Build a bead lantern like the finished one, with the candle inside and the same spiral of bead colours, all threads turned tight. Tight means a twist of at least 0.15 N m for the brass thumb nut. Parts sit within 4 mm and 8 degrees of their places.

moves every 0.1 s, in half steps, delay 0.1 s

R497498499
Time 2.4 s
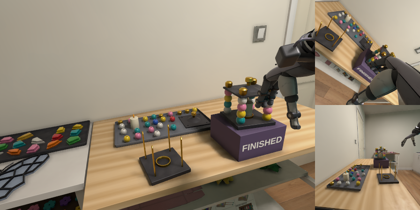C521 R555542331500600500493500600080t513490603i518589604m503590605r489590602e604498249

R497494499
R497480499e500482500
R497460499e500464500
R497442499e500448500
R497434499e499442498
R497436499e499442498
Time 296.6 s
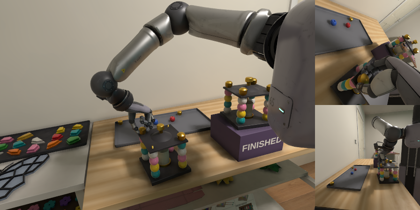C521 R481574383499600500594501534017t512524604i520553605m505554605r492535547e518494401

R501498497500638500500t502515496i499492498m500494498r500501499
R501498497500636500500t502512496i499494498m500496498
R501498497500636500500
R501498497500638500500
R501498497500638500500t502512497
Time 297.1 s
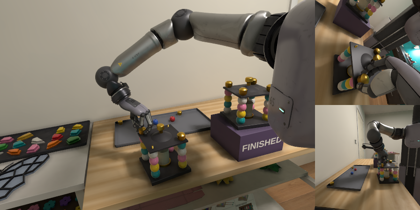C521 R482574383499600500581501441018t512524604i520554605m505555604r492536546e526497410

R501496497499638498500
R501496497499638498500e599502558
R501498497499638498500
R501498497500638500500
R499498498500638500500t502513496i499492498m500494498
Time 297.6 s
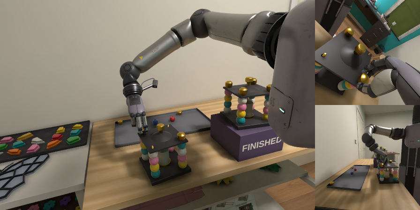C521 R482574383501600501497501400018t512524604i520554605m505555604r492536546e546497421

R499498496501638502500t502514496i498491498m500493498
R498498494499634503500t502516494i498490497m500492497e523402473
R500498494499624503500t502517494i498489497
R499496496496614501500t503518494i499491497
R500496500498590501500t503511497i499496499m500496499e416366372
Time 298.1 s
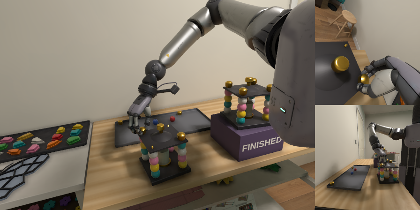C521 R482574382501600500418501443017t510523604i520552605m505554604r492536546e548476413

R499496503501550502500t502501500i500501500m500499500
R501496502503500501500t502499500i500503500m500502500
R500498500503448501500t502498500i500504500m500503500e556574580
R500500500502412499500t501497500i500504500m500504500
R501500502500386500500t501495500i500508500m500506500r500499502e569662608
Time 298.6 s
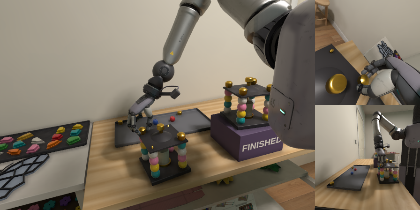C521 R482574382501600500411501454023t512521604i520555605m505557605r492536546e548477414

R500498506501370502500t501494500r500498505
R500496506501360502500r500498505
R501496502498354501500t500498500r500498505
R501496497496350501500r500499504
R500496494496350499500m500501500r500500504
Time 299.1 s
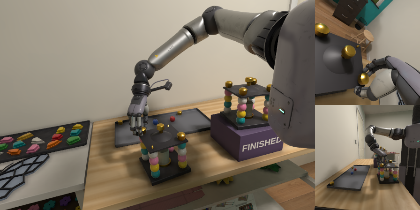C521 R482574384501600502483502401035t513515604i520562605m505562605r492534552e544497420

R502496493497350499500
R503498495497350499500
R503498495499350498500
R501498497499352498500
R501496497500352500500e437480437
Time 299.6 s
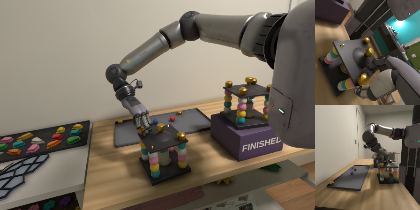C521 R482574383500600500578501437035t512515604i520563605m505563605r492534556e524498408

R501498497500352500500
R501498497500352500500
R501498497500352500500
R501496497502352499500
R501496497502352499500
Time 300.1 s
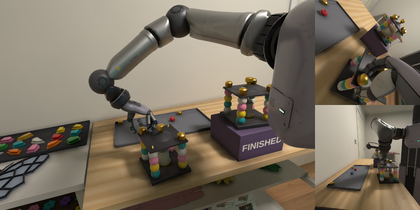C521 R482574383499600500593501536035t512515604i520563605m505563605r492534556e518493400

R501498497502352499500
R501498497500352500500
R501498497500352500500
R501498497500352500500
R501498497500352500500
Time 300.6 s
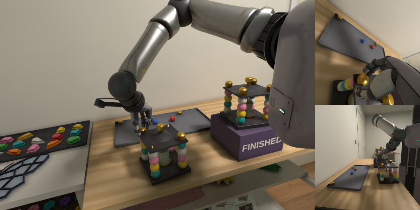C521 R482574383499600499515501599035t512515604i520563605m505563605r492534556e523485402

R501498497502352499500t500503500i500499500m500499500
R501498496500352500500t500511500i500491500m500490500e593490564
R501498496500356500500t500504500i500499500m500499500
R503496495501390502500t500501500i500500501m500500501
R501496496503434501500i500496500m500496500
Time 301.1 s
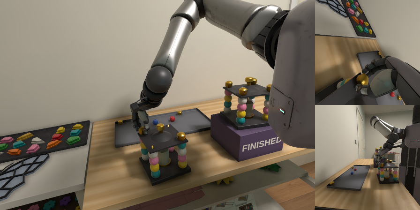C521 R482574383501600499423501564025t513520604i520559605m505559605r492534556e541482413

R501498496i500496500m500496500
Ri500494500m500495500
Rt500504500i500498500m500499500
Rt501512498i499495499m500496499r500500498
Rt502518495i499493497m500493497
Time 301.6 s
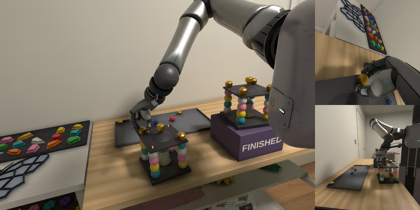C521 R482574383500600500412500548022t512521604i520555606m505555605r492534556e543482414

Rt502517495i499492497r500500497
R500500500t502518495i499489497m500491497
Rt501515495i498490497m500492497r500500498
Rt501511497i498493498m500494498r500500498
Rr500500498
Ri499493498r500500498
Rt501513496r500500498
Rt501515496i499492498m500493498r500500498
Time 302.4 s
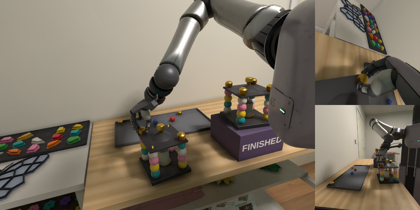C521 R482574383500600500412500548017t513524604i520554605m505554605r492534550e543482414

R500500500500504500500t501518494i498490497m500492497r500501498
R500500500500510500500
R500500500500532500500r500501499
R500500500500570500500r500501499e447504473
R500500500500606500500
R500500500500628500500
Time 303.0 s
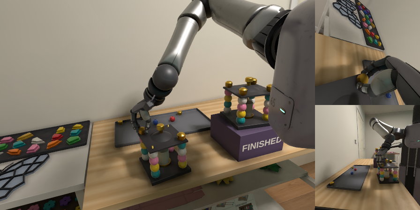C521 R482574383500600499421501561017t513524604i520554605m506553605r492535548e540482413

R500500500502638499500
R502500499502640499500
R501500497502642499500
R501500497502642499500
R501498497502642499500t503519494i499492498
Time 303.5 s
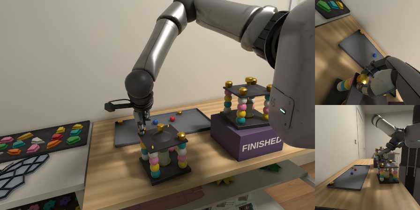C521 R482574383500600499502501600017t512523604i520553605m505553604r492536547e524485402

R501498497500642500500
R501500497500642500500
R501500497500642500500
R501500497502642499500t503517495i498493498m499494498
R501500497502642499500
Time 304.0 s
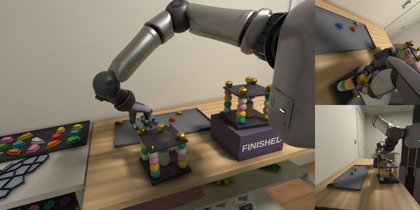C521 R482574383499600500590501544017t512523604i520553605m505553605r492536547e518493400

R501500497500642500500t503516495i499494498
R501500497500642500500m500495498
R501500497500642500500t503515496
R502500499500642500500t503516495i499493497
R500498500500642500500t503517495m500494498
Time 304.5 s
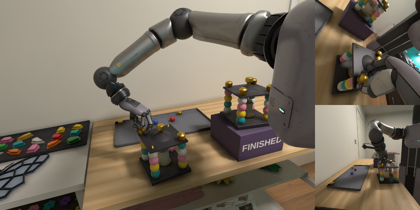C521 R482574383500600501586501449017t512524604i520553605m505553605r492536547e525497408

R500498500500642500500t503518494i498492497m500493497
R500498500500642500500m500492497
R502500499500642500500i498491497
R501500497498642501500i498490497
R501500497499642503500
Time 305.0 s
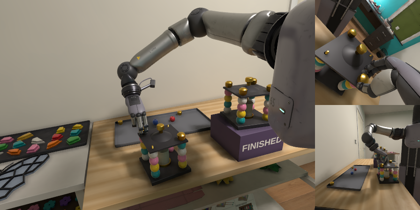C521 R482574383501600501504501400017t513525604i520554605m505554605r492536547e543495420

R501500497499640503500
R501500496501636502500
R499500496499622503500t502512497i499493498m500494498
R499498498t501504499i500498499m500498499
R499498498498522501500t501500500i500502500m500501500
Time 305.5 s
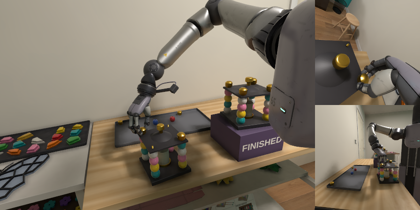C521 R482574383501600500422501437017t512524604i520554605m505554605r492536547e551481417

R499500498500456500500t501499500i500503500m500503500
R500500500500414500500t501498499i500504500m500504500
R501498504499410503500t501497499i500505500m500505500
R501496502499424503500t500494500i500506500m500506500r500499504
R499496498498440501500
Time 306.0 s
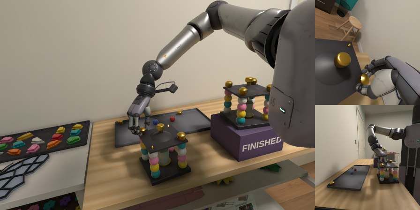C521 R482574383501600500447501415026t512520603i520559605m505559605r492536547e553495423

R501496497500450500500t500497501m500503501r500500505
R501498497500452500500i500502500r500499505
R502498499500446500500
R499500498500422500500
R499500498500394500500r500500501
